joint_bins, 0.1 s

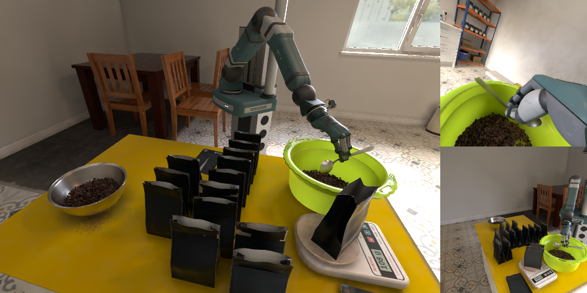R joints -84 40 94 -13 24, 110 712 146, -20 42 -89, 42 86 31, 0, tips 14 39 124, 20 51 125, 3 53 125. Torso joints 489. Camera 728 980 487, -45 -74 -50, -86 51 3

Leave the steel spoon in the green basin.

130 128 121 149 125 0 128 128 128 128 128 128 128 128 128 128
